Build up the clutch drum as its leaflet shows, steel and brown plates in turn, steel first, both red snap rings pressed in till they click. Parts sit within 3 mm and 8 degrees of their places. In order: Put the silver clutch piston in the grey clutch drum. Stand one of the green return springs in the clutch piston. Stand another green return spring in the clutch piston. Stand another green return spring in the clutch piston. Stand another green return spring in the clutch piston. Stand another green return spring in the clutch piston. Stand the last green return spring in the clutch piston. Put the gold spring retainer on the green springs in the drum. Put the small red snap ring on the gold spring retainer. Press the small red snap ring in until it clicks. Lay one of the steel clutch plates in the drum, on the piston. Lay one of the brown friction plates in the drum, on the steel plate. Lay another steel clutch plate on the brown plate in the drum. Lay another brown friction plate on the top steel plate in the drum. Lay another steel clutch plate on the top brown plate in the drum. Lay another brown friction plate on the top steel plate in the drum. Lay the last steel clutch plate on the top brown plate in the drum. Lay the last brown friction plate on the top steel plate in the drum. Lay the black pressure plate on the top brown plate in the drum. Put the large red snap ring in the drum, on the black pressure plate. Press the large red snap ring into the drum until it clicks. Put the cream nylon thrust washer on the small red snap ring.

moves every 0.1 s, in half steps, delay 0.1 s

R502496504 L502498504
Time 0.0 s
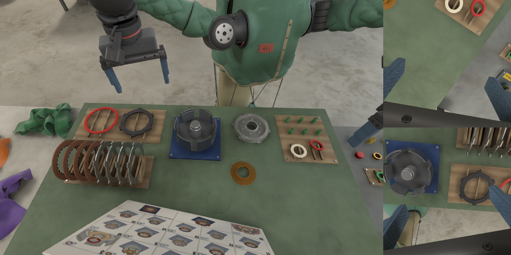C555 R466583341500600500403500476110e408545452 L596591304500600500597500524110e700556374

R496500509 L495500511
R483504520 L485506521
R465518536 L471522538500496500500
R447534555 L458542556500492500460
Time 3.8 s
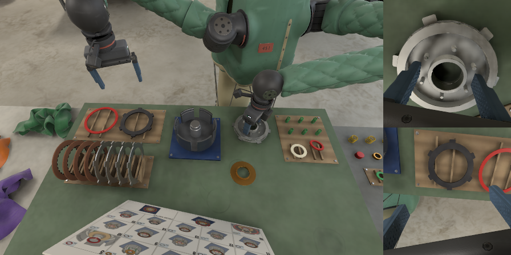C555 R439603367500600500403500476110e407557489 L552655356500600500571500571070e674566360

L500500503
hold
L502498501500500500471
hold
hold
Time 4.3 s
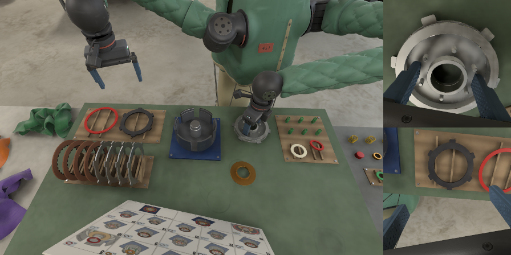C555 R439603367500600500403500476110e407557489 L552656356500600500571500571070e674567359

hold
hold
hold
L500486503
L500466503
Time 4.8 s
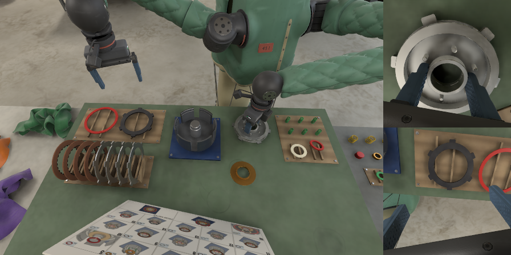C555 R439603367500600500403500476110e407557489 L552656356500600500571500571051e674567359

L496436502
L490404500497502500500e491456516
L475390497500508500500e478454514
L455392495500512500500e457462506
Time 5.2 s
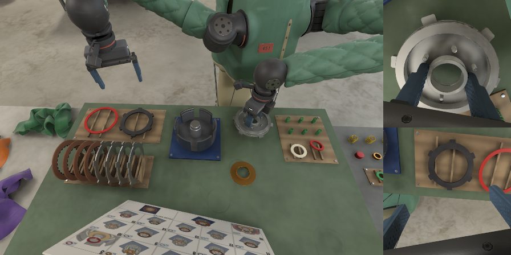C555 R439603367500600500403500476110e407557489 L551642356500600500571500570051e674561361

L431406491500516500500e432476496
L413424488500516500500e411484491
L401444484500516500500e399494488
L391458485499518502500e387502487
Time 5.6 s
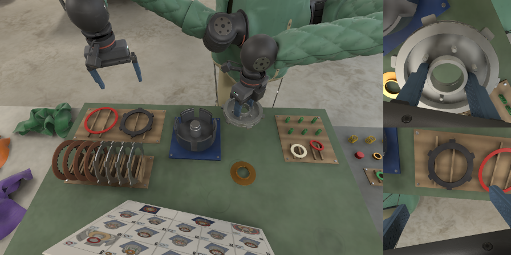C555 R438603367500600500403500476110e407557489 L536625354500600501579499562051e663555362

L390476486499518502500e384512487
L385488486499518502500e378520490
L391506485499516502500
L395524485499516502500
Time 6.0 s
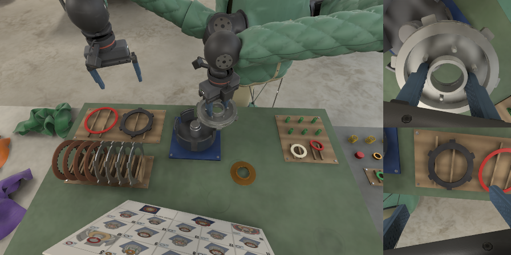C555 R439603367500600500403500476110e407557489 L513621350500600501586499551051e641555360

L420534488497514500500
L451538493497510500500
L480530498499506502500
hold
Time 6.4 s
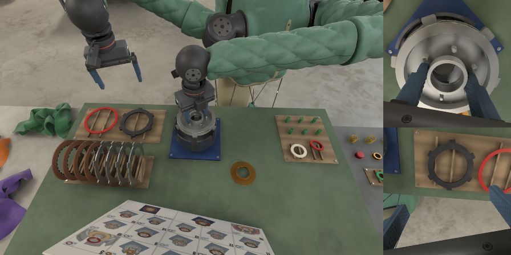C555 R438603367500600500403500476110e407557489 L498629348501600500590499544051e624561359

L502498501
hold
hold
L500496500
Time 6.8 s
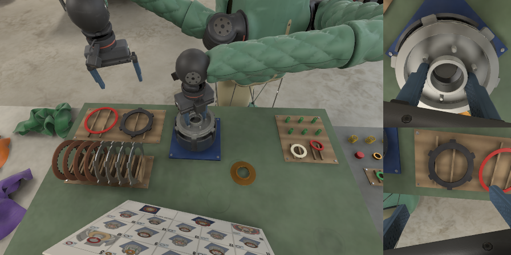C555 R439603367500600500403500476110e407557489 L497630348500600500590500543051e624563359

L500498497
L500508497
L502520501
L502530504
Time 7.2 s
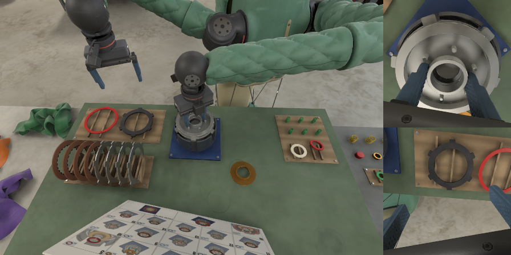C555 R439603367500600500403500476110e407557489 L497632347500600500590500543051e623564359

L502532504
L500534503
L502534501
L500534503e486520495
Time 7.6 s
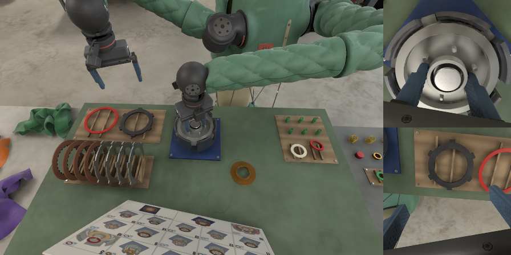C555 R439603367500600500403500476110e407557489 L497640347500600500590500543051e623567357

L500532503e486520495
L500526503e483520496
L502516501e488518496
L502504501e487512498
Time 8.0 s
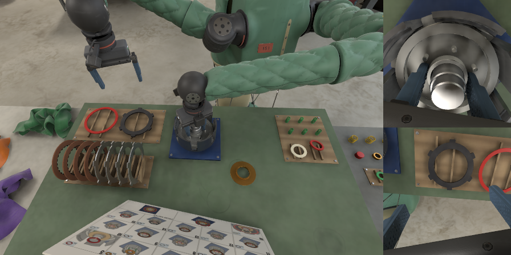C555 R439603367500600500403500476110e407557489 L497647347500600500590500543051e622570356

L500500503500500500511e488510499
hold
hold
hold
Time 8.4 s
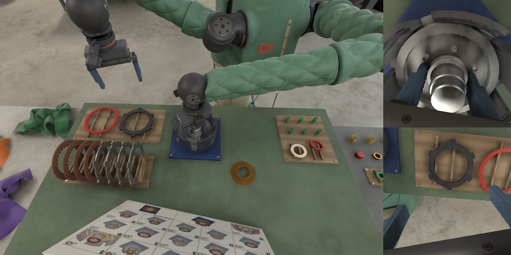C555 R439603367500600500403500476110e407557489 L497647347500600500590500543060e622571356

L503494502
L503476502
L503452502
L506420502
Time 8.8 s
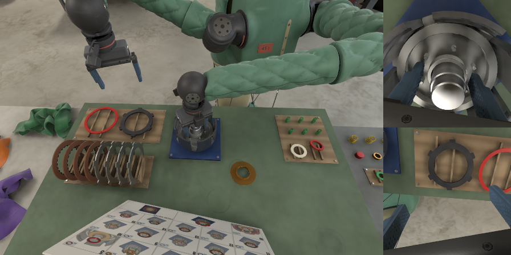C555 R439603367500600500403500476110e407557489 L497645347500600500590500543062e622570356

L514400505500498500500
L542398510500492500500
L570416515500486500468e561454511
L598442517500478500500e584458510
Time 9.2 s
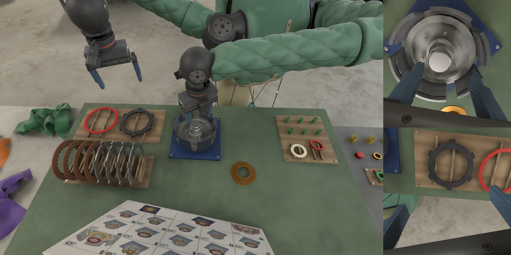C555 R438603367500600500403500476110e407557489 L502627348500600500589500546062e627562359

L612468522500474500500e596468509
L619488522500470500500e604478509
L616502523500470500500e600486511
L616514523501470498500e598492513
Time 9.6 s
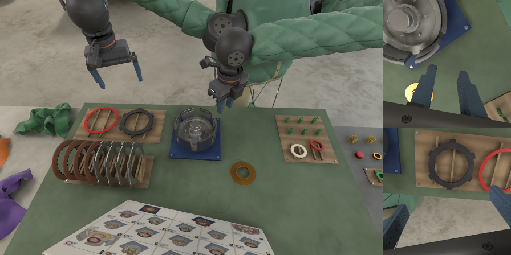C555 R439603367500600500403500476110e407557489 L525621352500600499578501562030e648553361

L616520523501470498500e599496516
R500496503 L614522521501470498500e597498519
L614528521500472500500e597502522
L613532523500472500500e595506525
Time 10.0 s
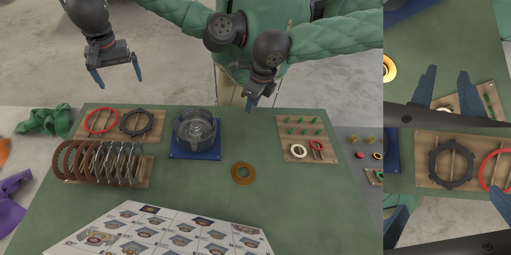C555 R439603367500600500403500476110e407557489 L548626356500600500564500577030e670551365

L613538523501470498500e597508526
L612542522501470498500e590512529
L610546521501470498500e589514530
L603550521500472500500e586518531
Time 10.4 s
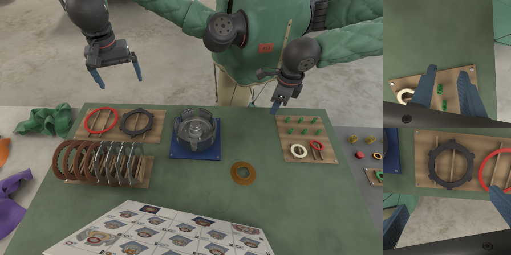C555 R439603367500600500403500476110e407557489 L571634360500600500546500589030e691551372

L594550519500472500500e574520527
L568546514500478500500e549520517
L545538509501486498500
L518520505500494500500
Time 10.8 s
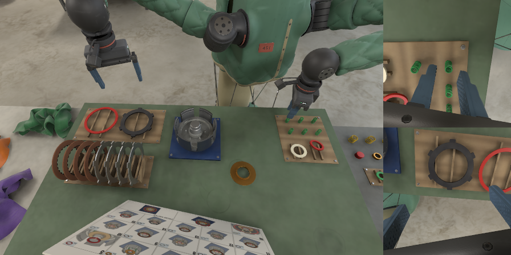C555 R439603367500600500403500476110e407557489 L588644363500600500530500595030e707555378

hold
hold
hold
hold
hold
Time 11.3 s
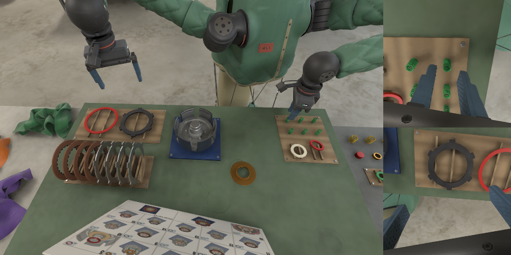C555 R438603367500600500403500476110e407557489 L589646363500600500529500596030e709556379

L502514501
L499530502
L499534502
L500524503
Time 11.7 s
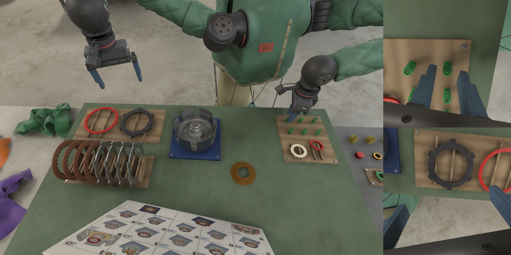C555 R439603367500600500403500476110e407557489 L589650363500600500529500596030e709558378

hold
L500502503
L500498503
L502498501500500500470
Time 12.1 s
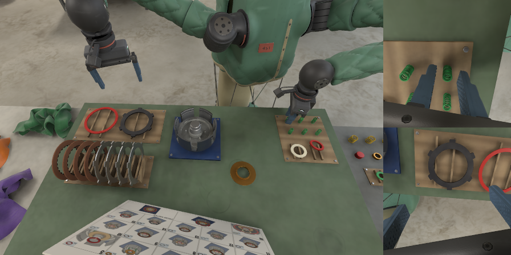C555 R439603367500600500403500476110e407557489 L589653363500600500529500596030e708560376

hold
hold
hold
hold
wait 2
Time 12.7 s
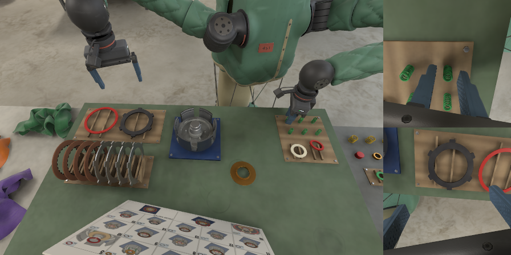C555 R439603367500600500403500476110e407557489 L589653363500600500529500596030e708560376

hold
hold
hold
L500488503
L500470503
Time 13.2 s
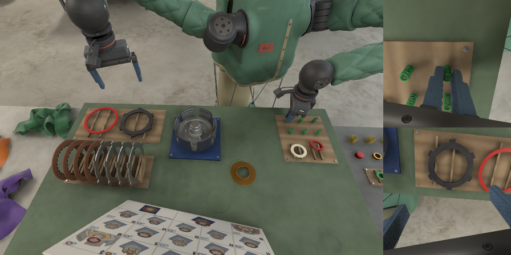C555 R439603367500600500403500476110e407557489 L589653363500600500529500596011e708560376

L484456499e480476501
L451450493
L422450487
L407452484
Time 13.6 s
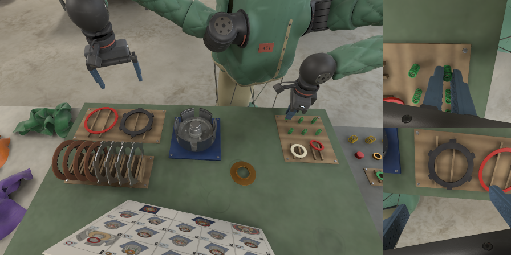C555 R439603367500600500403500476110e407557489 L584646362500600500529500596011e705555376

L401454482e402480466
L402456483e401480470
L402456483e402484473
L402458483e401490474
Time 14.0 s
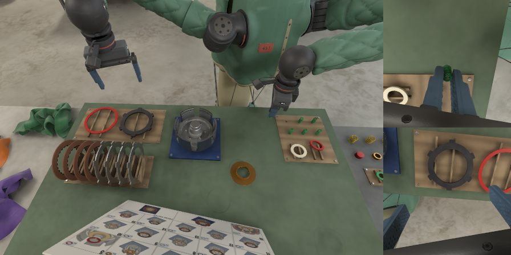C555 R438603367500600500403500476110e407557489 L565637358500600500529500596011e686550370

L402460483e400494476
L399462481e396496478
L401466482e396498481
L398468482e394500484
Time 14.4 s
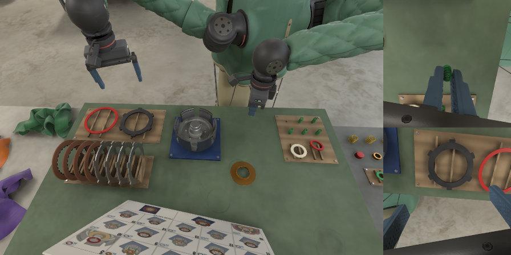C555 R438603367500600500403500476110e407557489 L544629354500600500529500596011e667548366

L401472482
L398476482
L401486482
L405500482
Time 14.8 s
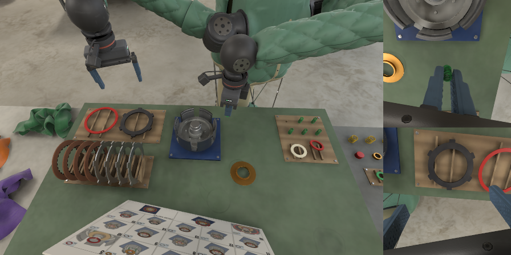C555 R438603367500600500403500476110e407557489 L522623350500600500529500596011e647548364

L424516486
L454526492
L484524499e466516496
L499512502
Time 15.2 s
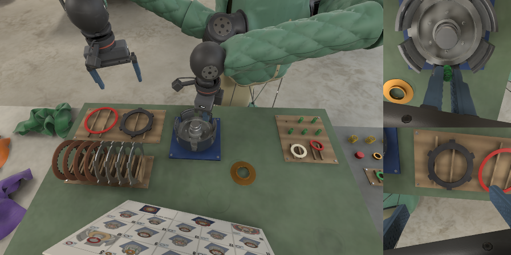C555 R438603367500600500403500476110e407557489 L506626346500600500529500596011e631552363

hold
hold
hold
L500512503
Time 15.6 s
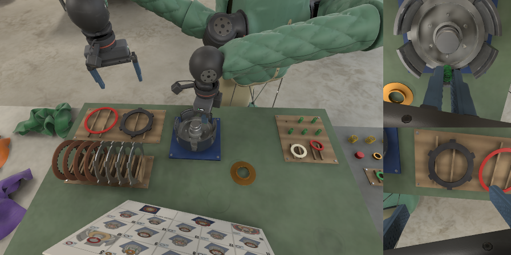C555 R439603367500600500403500476110e407557489 L506628346500600500529500596011e630552363

L500526503
L500538503
L500540503500498500500
L502542504
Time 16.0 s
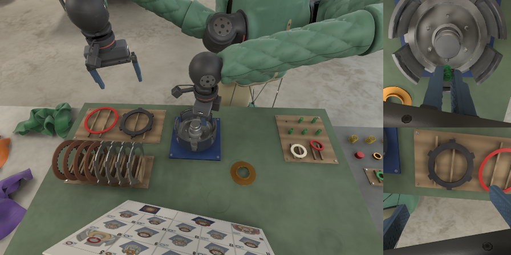C555 R438603367500600500403500476110e407557489 L506633346500600500529500596011e630554362

L503538502500500500500
L503532502
L503524502
L500512503
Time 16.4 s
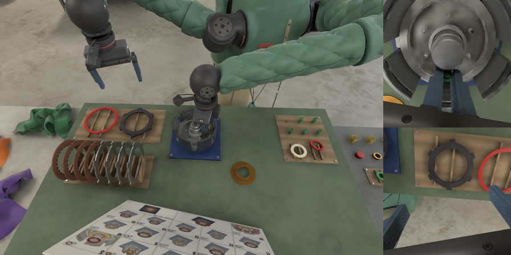C555 R438603367500600500403500476110e407557489 L506641346500600500528500596011e629558360

L500502503500500500512
hold
hold
hold
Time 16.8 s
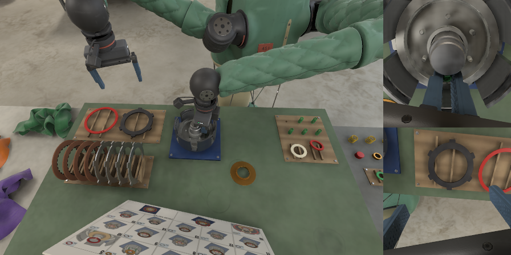C555 R438603367500600500403500476110e407557489 L506643347500600500528500596022e629559360

L502494501
L502476501
L503454502
L510426502
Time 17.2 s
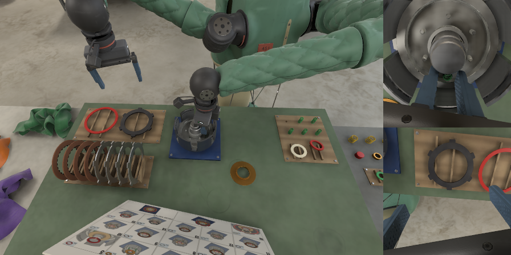C555 R438603367500600500403500476110e407557489 L506642346500600500528500596023e629558360

L525412503e519464515
L558424504
L591452505500500503507
L610482506
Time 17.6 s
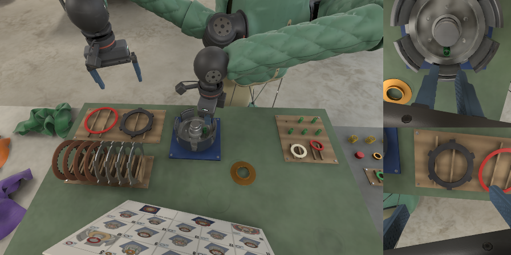C555 R438603367500600500403500476110e407557489 L511627347500600500528500596023e636550363

L614496504500500503500
L613508506500500503500e601506505
L612514507e602510508
L613520506503500502500e602516511
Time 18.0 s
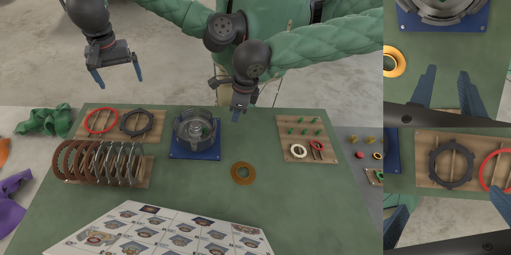C555 R439603367500600500403500476110e407557489 L534626347497600500528501596030e659549364

L613524506503500502500
L611528505502500504500
L607530507
L607534507500500503500e594530522
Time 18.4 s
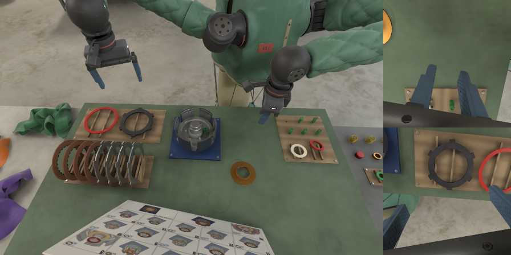C555 R439603367500600500403500476110e407557489 L557631348495600501529500596030e682553368

L607536507e594530526
L601540505500500503500e588534527
L593544507
L567540505502500501500
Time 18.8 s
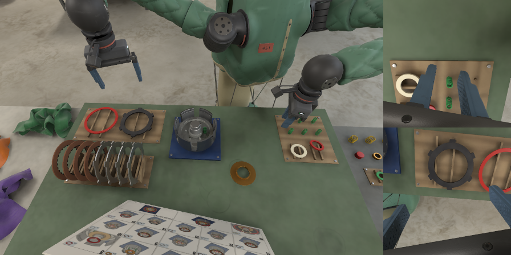C555 R439603367500600500403500476110e407557489 L578639349493600502528500596030e703559374

L541532504502500501500
L518518503
hold
hold
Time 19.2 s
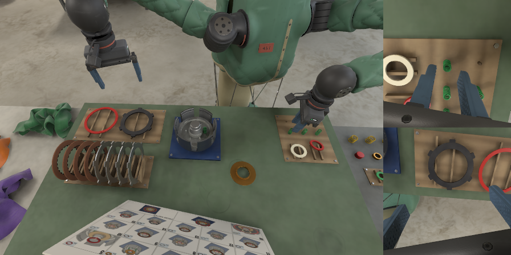C555 R439603367500600500403500476110e407557489 L588646349492600503528500596030e713564377

hold
L503498502
hold
hold
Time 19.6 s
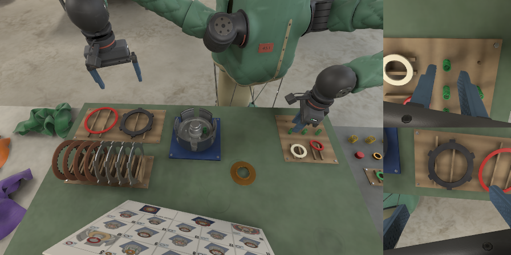C555 R439603367500600500403500476110e407557489 L588646349492600502528500596030e713564377

L503498502
hold
hold
hold
L498514503
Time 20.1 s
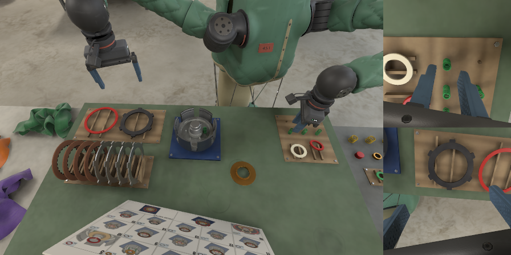C555 R439603367500600500403500476110e407557489 L589646349492600503528500596030e713564377

L496528502
L496532502
L497524500
L498512503
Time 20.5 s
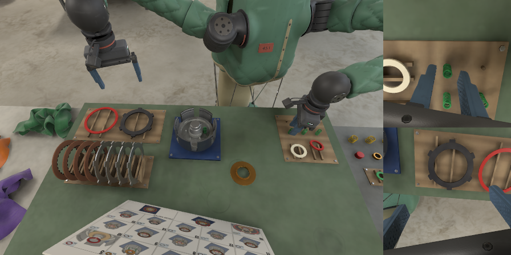C555 R438603367500600500403500476110e407557489 L588652349492600503528500596030e712567375

hold
hold
L503496502500500500470
hold
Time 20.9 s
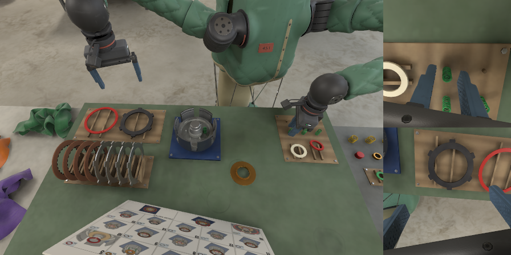C555 R439603367500600500403500476110e407557489 L587653349492600503528500596030e711568375

L502498501
hold
hold
hold
L500494503e494496498
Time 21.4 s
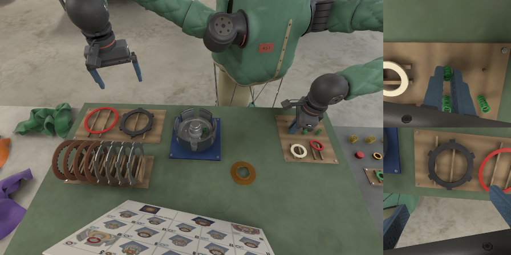C555 R439603367500600500403500476110e407557489 L588653349492600503528500596011e712568375

L503478502e498488503
L502456501e498480506
L486430500e488470504
L463416501e465462495
